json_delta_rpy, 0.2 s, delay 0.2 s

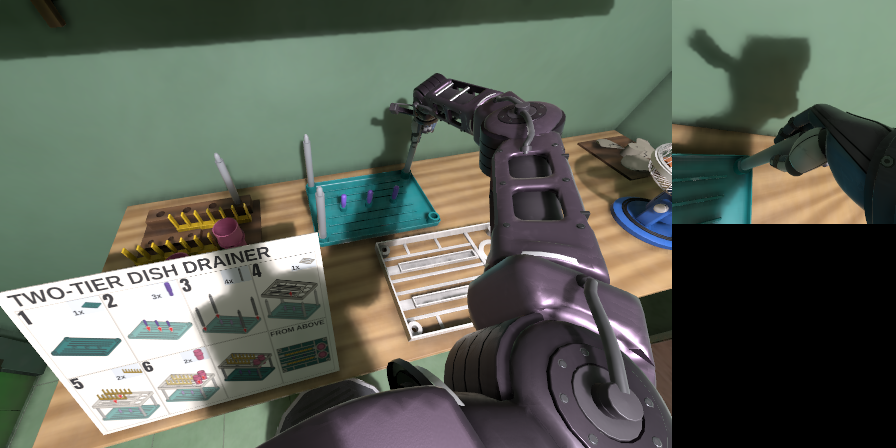R 604 -527 143, -2 -2 -100, 70 -72 0, 13, tips 12 26 105, 20 51 105, 4 51 105, -8 36 47, -18 35 43. Base. Camera 120 -36 564, 56 -27 -78, -43 -90 0

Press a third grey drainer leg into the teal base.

{"arm": {"grip": 0.27, "thumb": {"thumb_x": -0.2, "thumb_y": -5.0, "thumb_z": 0.2}, "index": {"index_x": 0.2, "index_y": 5.6, "index_z": 0.3}, "middle": {"middle_x": 0.0, "middle_y": 5.7, "middle_z": 0.4}}}
